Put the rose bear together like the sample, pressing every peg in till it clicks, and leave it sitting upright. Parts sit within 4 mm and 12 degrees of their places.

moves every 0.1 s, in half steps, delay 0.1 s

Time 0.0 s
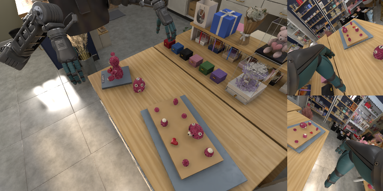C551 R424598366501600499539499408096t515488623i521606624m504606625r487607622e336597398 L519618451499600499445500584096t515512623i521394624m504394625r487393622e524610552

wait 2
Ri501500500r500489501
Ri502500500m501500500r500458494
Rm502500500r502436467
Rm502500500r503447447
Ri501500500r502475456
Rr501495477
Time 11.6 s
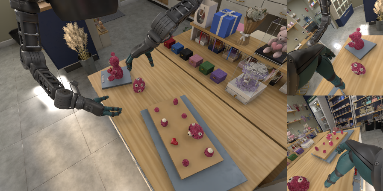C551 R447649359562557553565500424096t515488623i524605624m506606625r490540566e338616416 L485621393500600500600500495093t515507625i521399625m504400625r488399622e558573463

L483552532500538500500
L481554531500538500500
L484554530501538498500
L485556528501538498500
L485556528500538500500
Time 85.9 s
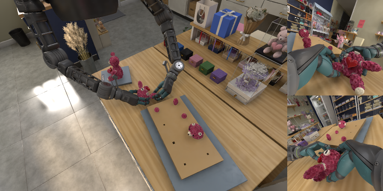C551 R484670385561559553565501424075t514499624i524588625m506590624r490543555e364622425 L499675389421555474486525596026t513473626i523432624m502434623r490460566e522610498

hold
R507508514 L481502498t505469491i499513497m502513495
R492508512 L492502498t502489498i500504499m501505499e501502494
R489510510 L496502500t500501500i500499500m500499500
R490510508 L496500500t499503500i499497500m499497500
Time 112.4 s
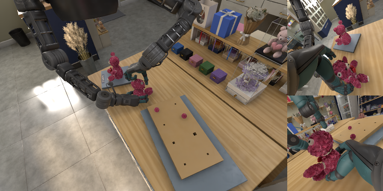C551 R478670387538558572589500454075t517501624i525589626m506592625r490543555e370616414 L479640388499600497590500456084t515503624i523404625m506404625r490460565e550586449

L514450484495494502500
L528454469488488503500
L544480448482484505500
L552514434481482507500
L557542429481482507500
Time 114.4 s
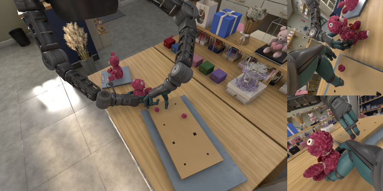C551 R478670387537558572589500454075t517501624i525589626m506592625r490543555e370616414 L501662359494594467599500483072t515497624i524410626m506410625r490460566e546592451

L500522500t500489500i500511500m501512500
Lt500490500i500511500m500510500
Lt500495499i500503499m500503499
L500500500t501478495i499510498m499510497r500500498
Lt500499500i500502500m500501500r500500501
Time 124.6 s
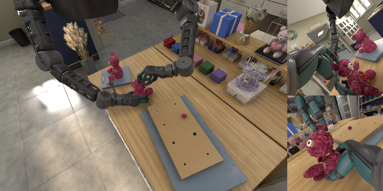C551 R479670387537559572589500454074t518502624i524589626m506592625r490543555e368612407 L486642385441580495580558486024t509473623i527435625m500433625r490457556e549590463

R497504503 L506490496t505507501i498491500m503493500r500501506
L514480493t504502501i497497500m504499500r500501505
L524470487t502499500m503502500r500501505
L530464483499500497500t501499500r500501504
L543462474495498491500r500501503e517472488
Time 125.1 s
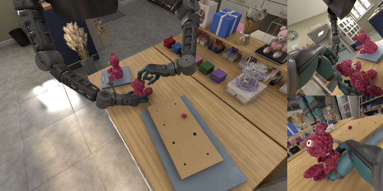C551 R478670387537559572589500454074t518501624i525589626m506592625r490543555e367612407 L491636383441581495580558486037t514479624i524427625m505427625r490459564e551588462

Rt503556486 L556464464493498486500m501500500r500501502
L572476449489498480500
L579490439489498475500
L581508434487498472500
L581520434487498472500
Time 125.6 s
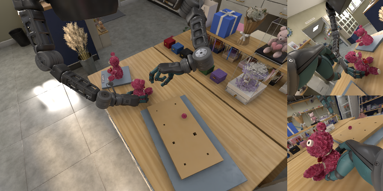C551 R478670387537559572589500454074t519501624i525589626m506592625r490543555e367613407 L509632369457589487590541483037t515479624i524427625m506428625r490460566e552584455

L576536436485496471500
L573544437486496469500
L570556440486496469500
L563564443487496470500e482504454
L553574452488496473500e481508460
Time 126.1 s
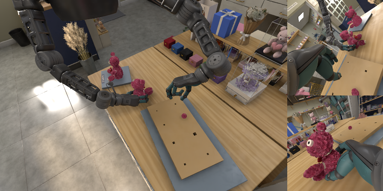C551 R478670387537559572589500454074t519501624i525589626m506592625r490543555e367612407 L528644353480595475597515482037t515479624i524427625m506428625r490460566e548586443

Rt504556486i496470496 L543578460489498475500e478512466
L526568477490498482500
L511548490494500489500
L503526499
hold
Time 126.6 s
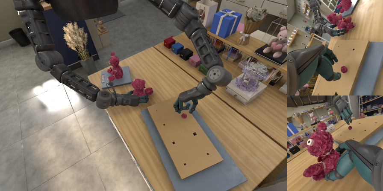C551 R479670387537559572589500455074t520501624i524590626m506592625r490543555e367613407 L535659347493595469598501482037t515479624i524427625m506428625r490460566e544588437

L500500500
hold
L500504500
L500518500496498498500
L500534500494498499500
L499542502
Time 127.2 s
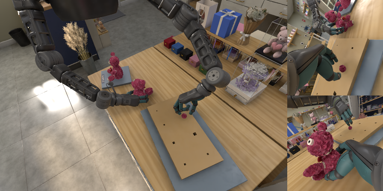C551 R479670387537559572589500455074t520501624i524590626m506592625r490543555e367613407 L535662347494594467599500483037t515479624i524427625m506428625r490460566e543590438

L499540502
Rt501556486m500472494 L500524500
hold
hold
hold
Lt500496500i500504500m500504500
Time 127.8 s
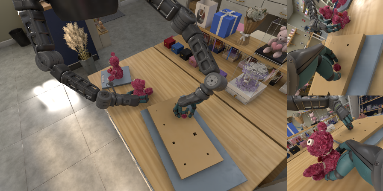C551 R479670387537559572589500455074t520501624i524589626m506592625r490543555e367613407 L535667347494594467599500483037t515479624i524427625m506428625r490460566e541592437

hold
Lt500496500i500504500m500504500
Lt500496500i500504500m500504500
Li500504500m500504500
Lt500497500i500504500m500504500
Lt500496500i500504500m500504500
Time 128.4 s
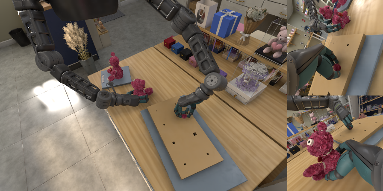C551 R479670387537559572589500455074t520501624i524589626m506592625r490543555e367613407 L535667347494594467599500483023t515473624i524435625m506435625r490460566e541591437

Li500504500m500504500
Lt500501500i499499500m500504500
Rt500556486 Lt501497499i499501499m500501499
Lt501492498i499503499m500502499r500499498
Lt501490498r500500497
Lt500492498m500502499
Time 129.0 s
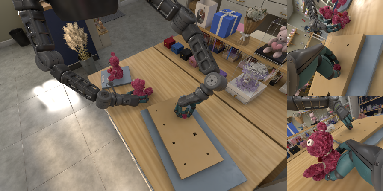C551 R478670387537559572589500455074t519501624i524589626m506592625r490543555e367613407 L535667347494594467599500483021t515472624i524435625m506437625r490459565e541591437

Li499504499m500503499r500500497
Li499505499r500500497
hold
Lr500500497
hold
L500494500
L500484500r500499498
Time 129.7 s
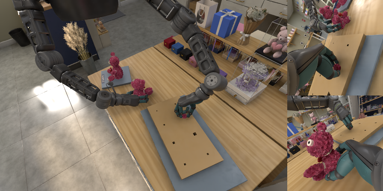C551 R478670387537559572589500454074t519501624i524589626m506592625r490543555e367613407 L535667347494594467599500483020t515471624i523436625m506437625r490460559e541591437

L499468502501500498500
L497454503499502497500
L488442508500506496500r500499499
L478436514500512491500
L462434524499516488500
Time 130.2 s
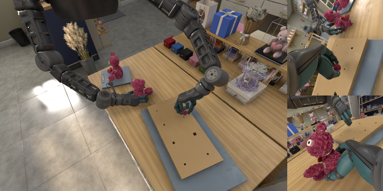C551 R479670387537559572589500455074t519501624i524589626m506592625r490543555e367613407 L534658348495594466598498482020t515471624i523436625m506437625r490458557e545589440

L448432536500518487500e533462537
L435434545500520485500
L426438552499522482500t501491498m500504498r500499499
L419448557499524482500t501490497i500506498m500505498
L413454559499526482500
